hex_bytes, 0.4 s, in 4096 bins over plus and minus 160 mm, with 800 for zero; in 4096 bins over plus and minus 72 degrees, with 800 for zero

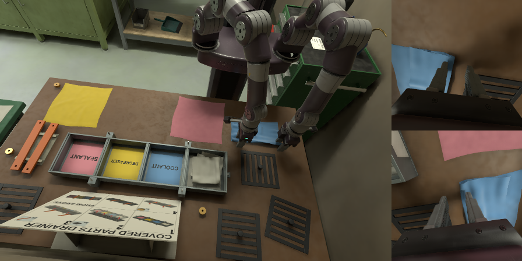R 266 779 439, 0 100 0, 8 0 100, 37. L 456 779 426, 0 100 0, -8 0 -100, 38. Base. Camera 812, 7 85 53, 100 -8 0

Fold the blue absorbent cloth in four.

81486469A8008008007F081A79769A7FC80280080E800800800
